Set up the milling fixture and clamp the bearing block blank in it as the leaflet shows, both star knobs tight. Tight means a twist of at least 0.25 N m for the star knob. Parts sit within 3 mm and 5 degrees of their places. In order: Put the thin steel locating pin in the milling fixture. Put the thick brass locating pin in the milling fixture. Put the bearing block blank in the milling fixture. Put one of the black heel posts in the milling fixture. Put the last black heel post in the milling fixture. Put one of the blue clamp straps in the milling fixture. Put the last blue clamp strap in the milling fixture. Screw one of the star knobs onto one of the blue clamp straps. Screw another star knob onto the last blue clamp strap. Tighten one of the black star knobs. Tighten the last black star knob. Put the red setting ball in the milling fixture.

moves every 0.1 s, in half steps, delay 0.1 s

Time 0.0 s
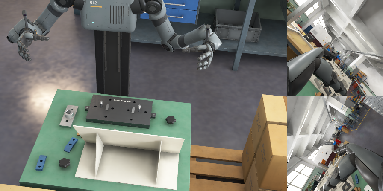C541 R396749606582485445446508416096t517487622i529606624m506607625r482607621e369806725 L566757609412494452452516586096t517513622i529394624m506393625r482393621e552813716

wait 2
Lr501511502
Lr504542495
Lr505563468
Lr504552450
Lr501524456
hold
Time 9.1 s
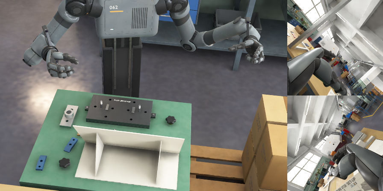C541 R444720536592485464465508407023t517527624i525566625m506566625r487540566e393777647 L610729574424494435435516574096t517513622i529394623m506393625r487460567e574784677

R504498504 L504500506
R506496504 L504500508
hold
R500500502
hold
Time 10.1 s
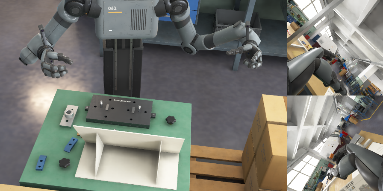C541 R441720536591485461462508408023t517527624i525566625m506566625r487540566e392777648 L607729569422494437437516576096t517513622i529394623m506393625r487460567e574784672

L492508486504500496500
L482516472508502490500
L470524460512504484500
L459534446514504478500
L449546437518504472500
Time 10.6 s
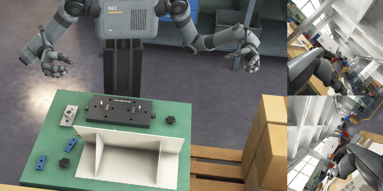C541 R441720536591485461462508408023t517527624i525566625m506566625r487540566e392777648 L603732563421502438439516578096t517513622i529394623m506393625r487460567e577783671

L437554431520504466500
L427562431520506460500
L419570435519508452500
L415576443519510448500e532482482
L413580455517512444500e536478486
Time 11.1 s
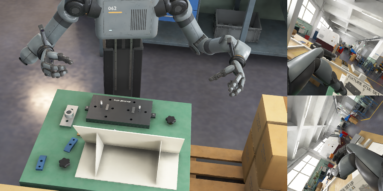C541 R441720536591485461461508408023t517527624i525566625m506566625r487540566e392777648 L586749546425539447450520584096t517513622i529394623m506393625r487460567e583780667

L412584467513514440500e534478486
L414582477509516438500e532478486
L418580489507518440500e532476486
L424578501505520442500e530476488
L430574511501522446500e526478490
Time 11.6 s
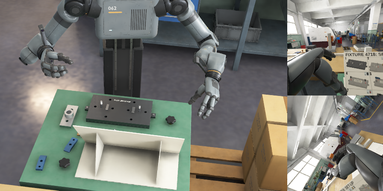C541 R441720535591485461461508408023t517527624i525566625m506566625r487540566e392777648 L564773538452579462477531592096t517513622i529394623m506393625r487460567e593774663

L438566517499522450500e524478494
L446558523499520456500e522480494
L456550523496520464500e520482496
L464542524496518472500e516484498
L474532520498514478500e512486498
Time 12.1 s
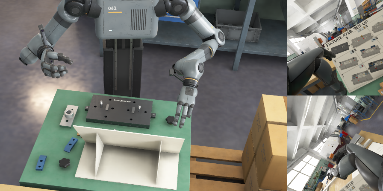C541 R440720536591485461462508408023t517527624i525566625m506566625r487540566e392777648 L549790542484593467510535593096t517513622i529394623m506393625r487460567e599769661

L484520514500510486500e508490498
L492510508500506494500e504496500
Le502498500
hold
L500500500
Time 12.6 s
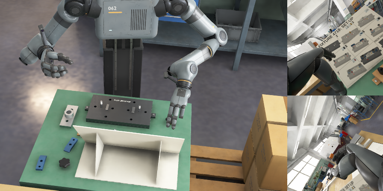C541 R441720536591485461462508408023t517527624i525566625m506566625r487540566e392777648 L546795546492594467521534592096t517513622i529394623m506393625r487460567e600767661

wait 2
R502496500500500494500
R504492502502498486500e502500500
R508486502504496474500e500500500
R510480502508494462500e500500500
R512474502511490450500e504502498
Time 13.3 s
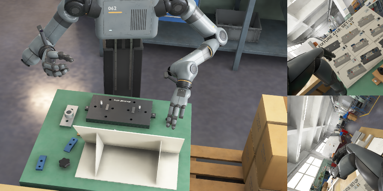C541 R442717536589473462465515408023t517527624i525566625m506566625r487540566e392777648 L545795546492594467521534592096t517513622i529394623m506393625r487460567e600767661

R510472502515488438500e506504500
R504474502519486426500e506506500
R500476500523484416500e506506500
R494482496527482406500e508506500
R488492490531480398500e510506500
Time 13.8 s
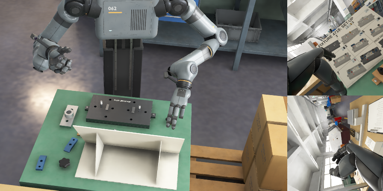C541 R442709536560429464498544410023t517527624i525566625m506566625r487540566e394778648 L545795546492594467521534592096t517513622i529394623m506393625r487460567e600767661

R484508486537478392500
R482526482541476386500
R482548478543478380500e516510502
R486568476547480379500e516510502
R496588478549480377500e510506502
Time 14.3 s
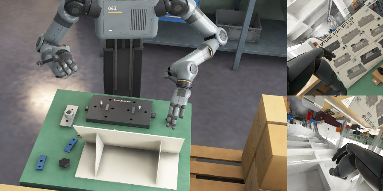C541 R435715530484423439565539435023t517527624i525566625m506566625r487540566e396780648 L545795546492594467521534592096t517513622i529394623m506393625r487460567e600767661

R508608482553484377500e506504502
R520622490555490379500e506504502
R532630502555496383500e506504502
R544634515557502387500e506504502
R554632527557506395500e506504502
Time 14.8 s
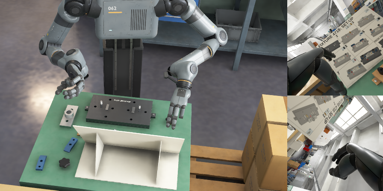C541 R438749527447507415582476447023t517527624i525566625m506566625r487540566e399781649 L545795546492594467521534592096t517513622i529394623m506393625r487460567e600767661

R562626541557512405500e506504502
R563618551557516415500e506504502
R563606557555520425500e506502502
R559592561553522435500e506502502
R553578563549522447500e506502502
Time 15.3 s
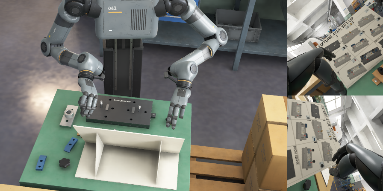C541 R456784540476580445542457420023t517527624i525566625m506566625r487540566e401782650 L546795546492594467521534592096t517513622i529394623m506393625r487460567e600767660

R547566559542520458500e504504500
R539552552536518466500e504504500
R529540544530516474500e502502500
R522530536522512482500e502500500
R516518524514508490500
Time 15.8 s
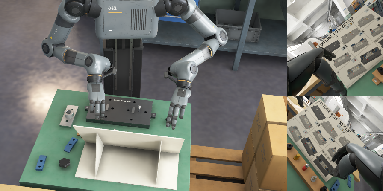C541 R467800555500598478515478404023t517527624i525566625m506566625r487540566e403783651 L546795546492594467521534592096t517513622i529394623m506393625r487460567e600767661

R506508512508504496500e502500498
R502502504e498498496
hold
hold
hold
R500516500490500498500 Lt500495501i500504501m500505500
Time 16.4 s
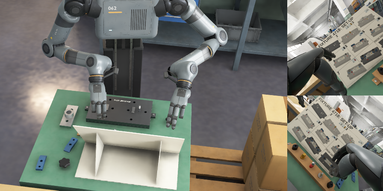C541 R469802558502598483512483402023t517527624i525566625m506566625r487540566e403783651 L545795546492594467521534592096t517513622i529394623m506393625r487460567e600767661

R500534502482500496500 Lt500490502i499510501m500511500
R498552504486500498500 Lt500487502i499511501m500512500
R500560502 Lt500488501i499512500m500512500
R500556498508500500500 Li499511500m500512500
R500542498516500500500 Li499511500m500512500
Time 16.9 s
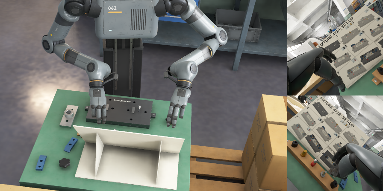C541 R469811557504597474511474404023t517527624i525567625m506566625r487540566e402782658 L545795546492594467521534592078t517500625i528407625m506406625r487460567e600767661

R500520498512500502500 Lt500497498i499511500m500512500
R500504500506500502500 Lt500492499i499511500m500512500
R500500500502500500500 Lt500489500i499511500m500511500
Lt500488500i500505500m500505500
R500500500 Lt500489500i500504500m500504500
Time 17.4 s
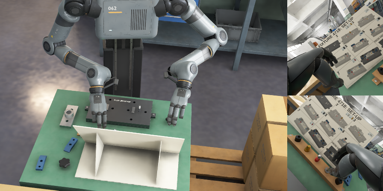C541 R469817557503598483511482402023t517527624i525567625m506566625r487540566e403783655 L546795546492594467521534592049t517490624i526425625m506425625r487460567e600767661

Lt500499500i500503500
Lt500489498i499509498m500509498r500500498
Lt500499500i500501500m500501500r500501500
Lt500497500i500501500m500501500r500500501
R498502496 Lt500500501i500496501m500496501r500500501
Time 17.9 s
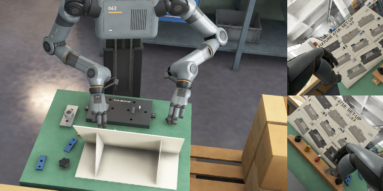C541 R469817557503598483511482402023t517527624i525567625m506566625r487540566e403783655 L546795546492594467521534592028t517477623i525433624m506433624r487460566e600767661

R498504494498500500500
R500510496
R500516500
R500520500
R500520500e498500498
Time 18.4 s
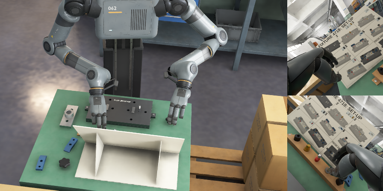C541 R469819556503598482511481402023t517527624i525567625m506566625r487540566e403783655 L546795546492594467521534592032t517477624i526429625m506429625r487460567e600767661

R500520500e498500498
R500518500
R500516500
R500514500
R500512502
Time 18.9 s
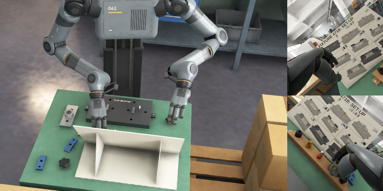C541 R469824556503598482511482402023t517527624i525567625m506566625r487540566e403783656 L545795546492594467521534592032t517477624i526429625m506429625r487460567e600767661

R500510502
R500506500
hold
hold
Rt500502500i500499500m500498500
Rt500506500i500495500m500495500
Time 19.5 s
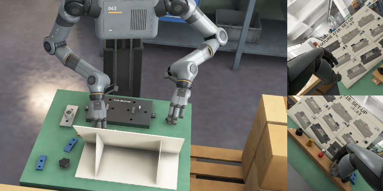C541 R469826556503598482511481402023t517527624i525567625m506566625r487540566e404783656 L546795546492594467521534592032t517477624i526429625m506429625r487460567e600767661

Rm500495500
Rt500505500i500495500m500495500
Rt500505500i500495500m500495500
Rt500505500i500495500m500495500
Rt500505500i500495500m500494500
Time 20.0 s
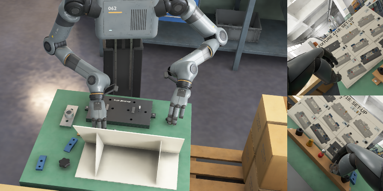C541 R469826556503598482511481402010t517534624i525560625m506560625r487540566e404783656 L546795546492594467521534592032t517477624i526429625m506429625r487460567e600767661

Rt500501500i499495500m500494500
Rt500504499i500498499m500499499
Rt501510496i500496498m500497497r500500499
Rt501517494i500494497m500495496r500500497
Rt502517494i499492497m500493496
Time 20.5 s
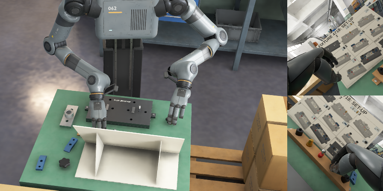C541 R469826556503598482511482402004t517536624i524557625m506556625r487540566e404783656 L546795546492594467521534592032t517477624i526429625m506429625r487460567e600767661

Rm500493497r500500497
Rt502515495r500500497
hold
Rr500500497
hold
R500498500r500501497
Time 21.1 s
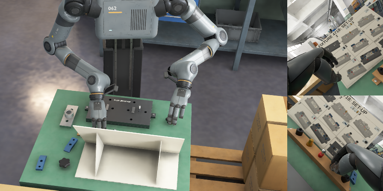C541 R469826557503598482511482402002t517538623i524557625m506555624r487540560e404783656 L545795546492594467521534592032t517477624i526429625m506429625r487460567e600767661

R500480500
R502458502
R516450520500492500500r500501499
R533458548500482500500
R549474571500476500500e480486520
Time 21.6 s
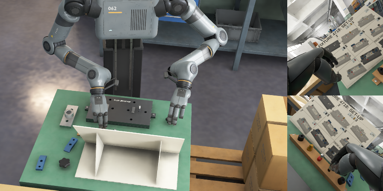C541 R471818559504598482515481403001t517538623i524557625m506555624r487542558e403782656 L546795545492594467521534592032t517477624i526429625m506429625r487460567e600767661

R557486581498472500500
R561496585498472498500
R561502585500472498500
R561508585500470498500
R559510585498470500500
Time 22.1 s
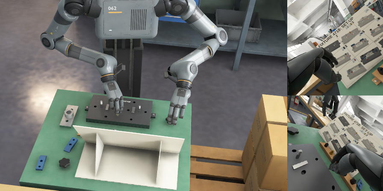C541 R487816581509598482539480410001t517538623i524557625m506555624r487542557e400779663 L546795546492594467521534592032t517477624i526429625m506429625r487460567e600767661

R549518571500470500500
R535522550500472498500
R518518526500480498500e482494486
R506508510e488496488
hold
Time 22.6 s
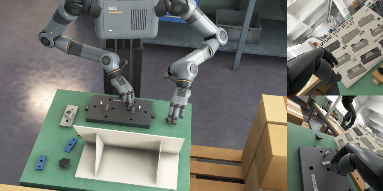C541 R497820595513598483558479421001t517538623i524557625m506555624r487542557e397777664 L546795546492594467521534592032t517477624i526429625m506429625r487460567e600767661

R500500500
hold
R500502500
R500506500502500500500
R500506500
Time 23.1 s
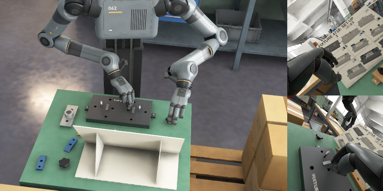C541 R497821595513598484558479421001t517538623i524557625m506555624r487542557e397777664 L546795546492594467521534592032t517477624i526429625m506429625r487460567e600767661

R500506500
R500506500
R500506500i499491497m500495498r500501499
R500504500
R500506500
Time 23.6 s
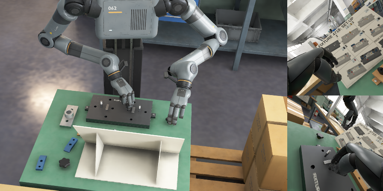C541 R497822595513598484558480421001t517538623i524557625m506555624r486543557e397777664 L546795546492594467521534592032t517477624i526429625m506429625r487460567e600767661

R500508500
R500508500
R500510500
R500512500
R500508500
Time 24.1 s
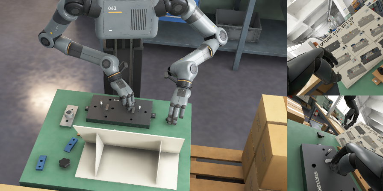C541 R497825595513598484558480421001t517538623i524557625m506555624r486543556e397777664 L545795546492594467521534592032t517477624i526429625m506429625r487460567e600767661

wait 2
Rt501509497i500494498m500497499
Rt500501500i500499500m500499500
Rt500499500i500501500m500501500
Rt500499500i500502500m500502500
Rt500498500i500502500m500502500
Rt500498500i500502500m500503500
Rt500492500i501507500m500508500r500499503
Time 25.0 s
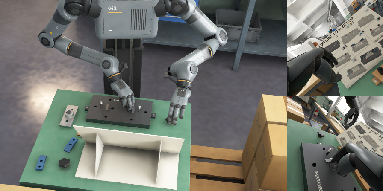C541 R497825595513598484558480421007t517535624i525560625m506557625r486543556e397777664 L545795546492594467521534592032t517477624i526429625m506429625r487460567e600767661

Rt500492500m500511500r500499505
Rm500507500r500499505
Rr500499505
Rr500499505
Rr500499504
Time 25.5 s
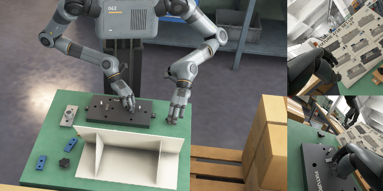C541 R497825595513598484558480421023t517527624i525567625m506567625r487541563e397777664 L546795546492594467521534592032t517477624i526429625m506429625r487460567e600767661

Rr500499503
hold
R500490500
R500468500
R500454488498502498500t500498500i500502500m500502500
